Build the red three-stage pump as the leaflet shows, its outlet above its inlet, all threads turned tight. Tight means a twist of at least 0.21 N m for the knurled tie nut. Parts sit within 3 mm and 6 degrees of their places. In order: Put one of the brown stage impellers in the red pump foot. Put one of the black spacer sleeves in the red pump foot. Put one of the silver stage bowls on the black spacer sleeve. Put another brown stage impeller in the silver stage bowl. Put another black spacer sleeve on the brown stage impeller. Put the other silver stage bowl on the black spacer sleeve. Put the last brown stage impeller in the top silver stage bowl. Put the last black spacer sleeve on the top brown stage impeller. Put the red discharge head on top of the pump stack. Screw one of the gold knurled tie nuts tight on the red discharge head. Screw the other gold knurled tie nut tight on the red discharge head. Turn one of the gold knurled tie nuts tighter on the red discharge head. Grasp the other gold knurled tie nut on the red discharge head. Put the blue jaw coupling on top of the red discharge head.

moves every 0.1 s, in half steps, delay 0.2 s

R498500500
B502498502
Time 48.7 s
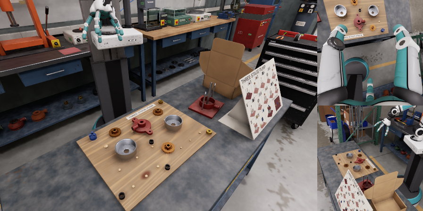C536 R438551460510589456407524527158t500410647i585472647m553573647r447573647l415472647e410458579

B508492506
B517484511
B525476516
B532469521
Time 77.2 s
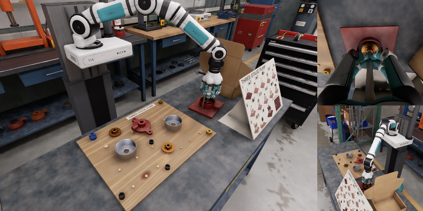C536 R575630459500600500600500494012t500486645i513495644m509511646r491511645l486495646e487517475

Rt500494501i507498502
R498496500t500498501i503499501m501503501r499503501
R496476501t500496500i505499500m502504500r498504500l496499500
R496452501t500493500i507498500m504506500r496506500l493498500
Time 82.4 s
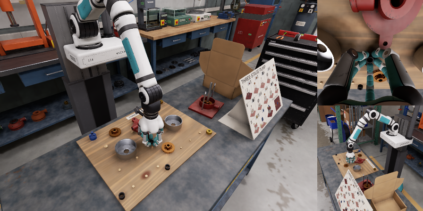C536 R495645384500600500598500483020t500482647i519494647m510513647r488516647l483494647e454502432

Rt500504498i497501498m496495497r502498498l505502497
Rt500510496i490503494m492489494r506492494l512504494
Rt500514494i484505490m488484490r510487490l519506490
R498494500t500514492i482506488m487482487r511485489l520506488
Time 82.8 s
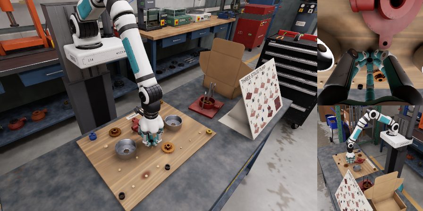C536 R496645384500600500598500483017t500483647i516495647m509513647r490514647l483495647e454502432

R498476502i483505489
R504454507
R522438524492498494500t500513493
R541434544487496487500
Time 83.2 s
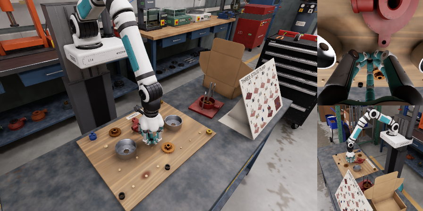C536 R496642384500600500598500482015t500484646i514496646m509512647r491513646l484495647e454501432

R553440560483496479500
R560450566480496476500
R565460567482496477500
R565464569489496478500
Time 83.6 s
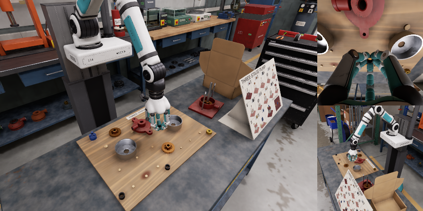C536 R506629394512599489598487486015t500484646i514496646m509512647r491513646l484495647e452488443

R567466569494496483500t500514493i484505491m487483487r510486490l520507488
R567468567497496488500
R567470567502494489500
R567470569502494491500
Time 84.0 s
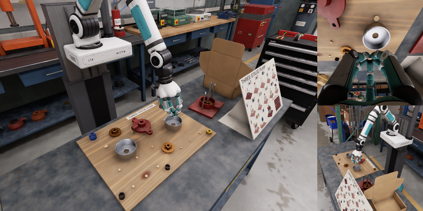C536 R522621409526595481595472490015t500484647i514496646m509512647r491513646l484495647e454481455

R569468568502494491500
R567468569502494489500
R567468569502496491500
R569468568505496497500t500514492m486483486
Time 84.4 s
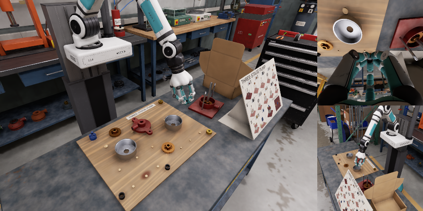C536 R538614424533593483594466494015t500484647i514496646m509512647r491513646l484495647e457479463

R569468568510494508500
R569468566512494518500
R571468566512494524500
R568470564511496528500
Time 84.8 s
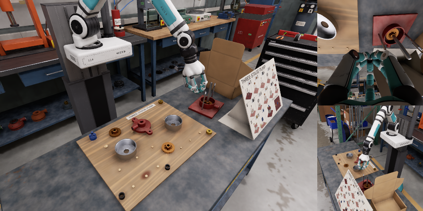C536 R554608439531594489595468496015t500484647i514496646m508512647r490513646l484495647e461480470

R563474559509496531500
R556480555509496529500i485504491m486482486r511487491
R542492542507498521500
R527502529504498516500
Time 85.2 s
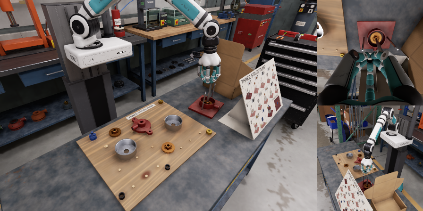C536 R569602453510599497599490497015t500484647i514496646m508512647r490513646l484495647e472491475

R512502516
R501500506
hold
hold
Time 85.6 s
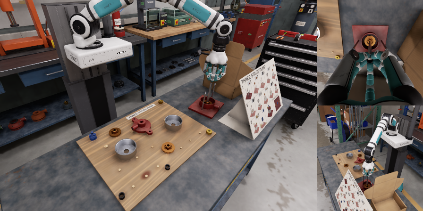C536 R575603459500600500600500498015t500484647i514496646m508512647r491513646l484495647e481502476

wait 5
Ri486504492r510487491
hold
hold
R498504498t500515491m485482485
R498512498502500502500
R498516498
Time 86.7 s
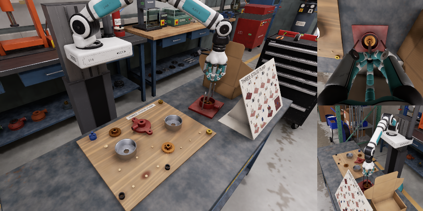C536 R575603459500600500600500498015t500484647i514496646m508512647r491513646l484495647e480502476

R496514501
R496512501
R496518501
R496532499
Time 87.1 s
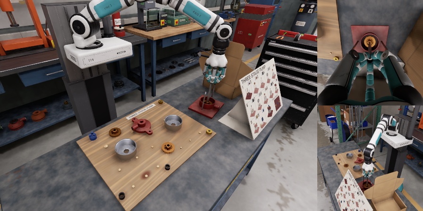C536 R575606459499600501600501498015t500485647i514496646m508512647r491513646l484495647e482505476

R496544499
R498552500
R498554500
R496554501i487504493
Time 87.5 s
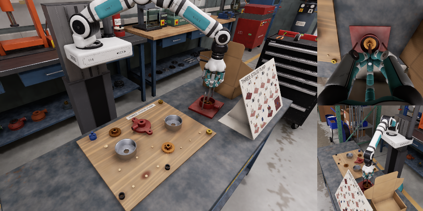C536 R574613459499600501600501498015t500485647i514496646m508512647r491513646l484495647e483508476

R496552501
R498540500
R498528498
R496518499
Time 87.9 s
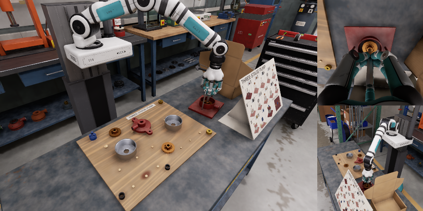C536 R575626459499600501600501498015t500485647i515496646m508512647r491513646l484495647e486515475

R496512501
hold
R498500500
hold
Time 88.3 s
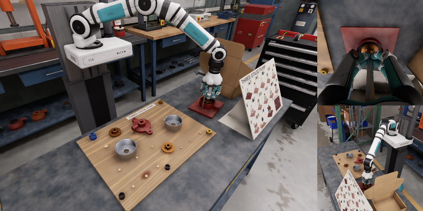C536 R575631459499600501600501498015t500485647i515496647m508512647r491513646l484495647e487518475

hold
R496498501500502500500t500512494i490503495m488486489r508491494l515506491
Rt500504498i497501498m496495497r503497498l505502497
Rt500499500i501500500m500500499r499500500l500499500
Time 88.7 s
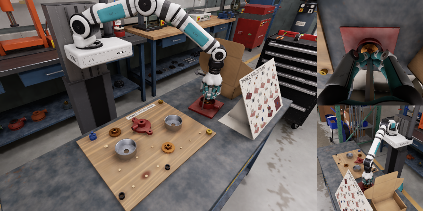C536 R575632459499600501600501498015t500485647i515496647m508512647r491513646l484495647e487518475

Rm500500499l500499500
R498496498t500499500m500500499r500500499l499500500
Ri501500500r500501500
Rt500497499i503499499m501502500r499503499l498499499
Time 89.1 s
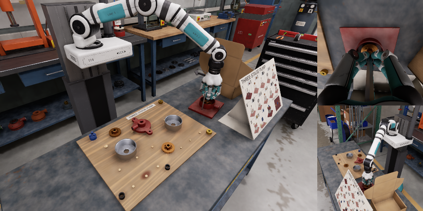C536 R575632459499600501600501498019t500483647i516496647m509514647r489514647l483494648e487518475

Rt500493499i507497499m505506500r496506500l494498499
Rm505507500
Rm504504500r497503501
R496488501i502499501r499501500
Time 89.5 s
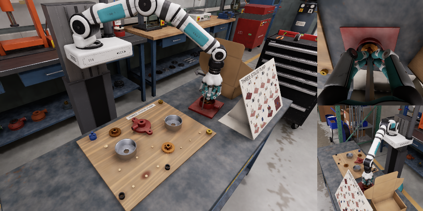C536 R575631459499600501600501498024t500479646i519495646m511516647r488517646l480494647e487518475

R496466501t500496500i504498501m502503500r498503500l496499500
R496444501t500493500i507497500m504506500r496505500l493498500
R498426500t500490500i509497500m506508500r494508500l491497500
R498416500t500490500i511496500m507509500r493509500l490496500
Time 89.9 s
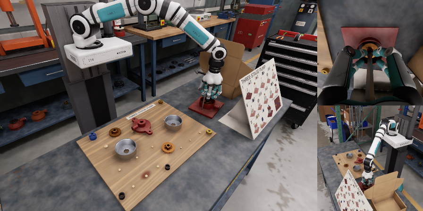C536 R575629459499600501600501498035t500474646i524493647m515520647r485521647l476492647e487516475

R496414501t500489500i511496500m507509500r493510500l489496500
R488418494t500489500i511496500m507509500r493510500l489496500
R476426483t500489500i511496500m507509500r493509500l489496500
R458446469499500496500t500489500i511497500m507510500r493509500l489496500
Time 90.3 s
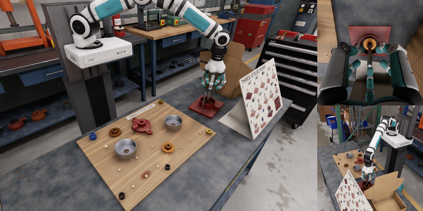C536 R575611459500600501600500498059t500462646i535488647m522530647r478530647l465488647e483507476

R436480453497500486500t500489500i511497500m507510500r493509500l489497500
R422506444493500479500t500489500i511497500m507510500r493510500l489497500
R419520441490500476500t500489500i511496500m507509500r493510500l489497500
R419528443489500472500t500489500i512496500m507509500r493509500l489496500
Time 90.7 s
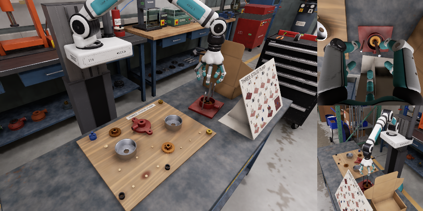C536 R566601452505600500600495498087t500448646i549484647m530542647r470541647l451484647e474493474

R420534445487498472500t500490500i511496500m506509500r494509500l489496500
R420534445486498476500
R422534444488500484500
R423536444490502494500
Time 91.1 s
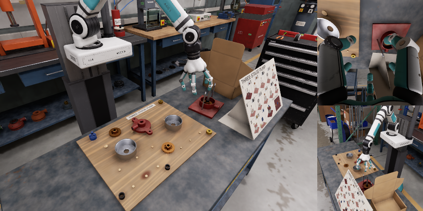C536 R549607439525596492597475499116t500434646i562480647m539553647r461553647l438480647e460480471

R425536443495500503500
R425534443498500509500
R428532447498502511500
R438526455500500510500
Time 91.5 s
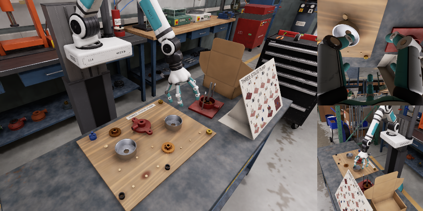C536 R533615427531594485595469502122t500431646i566478647m541556647r460556647l434478647e455477465

R455518465503500512500
R470510478502500510500
R486504491
hold
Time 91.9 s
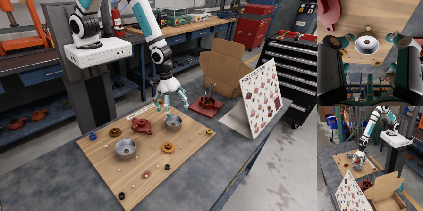C536 R519621417523596486597477501122t500431646i566478647m541556647r460556647l434478647e454479459

hold
R498498500
hold
hold
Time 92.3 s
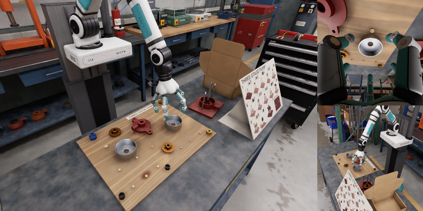C536 R518622416521597486598479501122t500431646i566478647m541556647r459556647l434478647e454480458

R502512498503500505500t500506500i498501500m499499500r501498500l502501500
R507526494509500512500t500508500i496502500m498497500r502497500l504501500
R514538491512500518500t500506500r502496500
R516548490513500522500t500501500i496501500m498497500r502496500l504501500
R513550493513500520500i495501500m498497500r503496500l504502500
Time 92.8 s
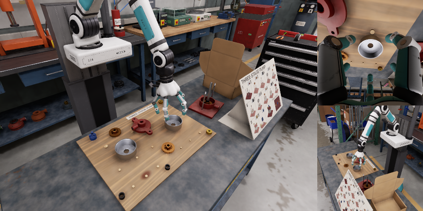C536 R519625415517598489599483501117t500436646i564479647m540555647r460555647l436479647e456483456

R507548494510500516500t500500501m498497500r503497500l504502500
R502538498506500509500t500502500i495502500m498497500r503497500l504502500
R500526500503500503500i495502500m498497500r503496500l505501500
R498510500t500503500i495502500m498497500r503496500l505501500
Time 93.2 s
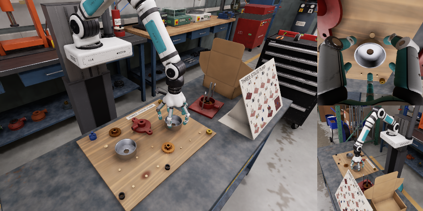C536 R522637413501600499600499500110t500437647i559481647m537552647r463550647l440481647e465496450

Rt500503500i495501500m498497500r503496500l505501500
Rt500504500i495501500m497496500r503496500l505502500
Rt500504500i495502500r503496500l505502500
Rt500505500i495502500m497496500r503496500l505502500
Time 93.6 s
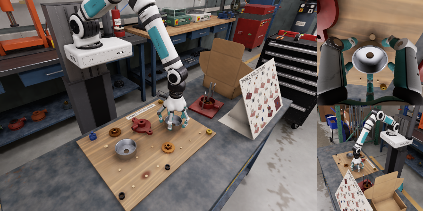C536 R522640414500600500600500500102t500440647i554483647m535548647r467546647l446482647e467499449

Rt500505500i495502500m497496500r503496500l505502500
Rt500505500i495502500m497496500r503496500l505502500
Rt500505500i500500499m497496500r500500499l500500499
Rt500505500i500500499m497496500r499500500l499500500
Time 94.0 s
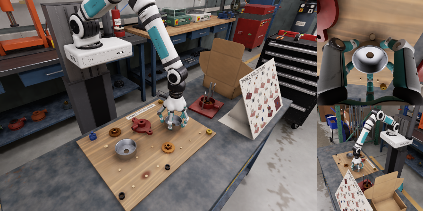C536 R522640414500600500600500500091t500446647i549484647m532544647r469542647l450484647e467499449

Rt500503499i495501499m498496499r503496499l505501499
Rt500509498i486505497m492489497r509487497l515505497
Rt500515496i477507495m487481494r515480494l524508494
R498494498t500517496i475508493m485479493r516478493l525508493
R498474500t500517496
R500448502500500498500
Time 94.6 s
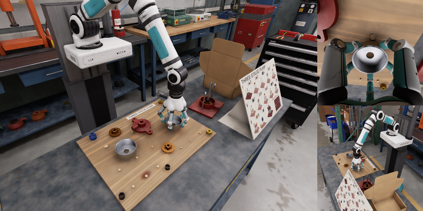C536 R522640414500600500600500500084t500450646i547485646m530541646r471541646l452484646e467499449

R511422512494500491500
R522406524490500484500
R536408539488500476500
R548420548487500472500
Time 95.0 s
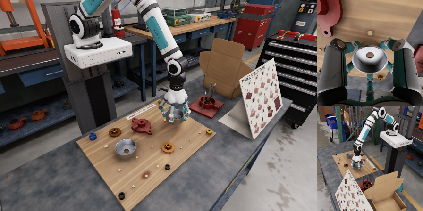C536 R524629415504600497600496500084t500450646i547484646m529540647r471541646l452484646e464492452

R558434554489502470500
R563444559491500469500
R566452563495500477500
R568456564501500485500
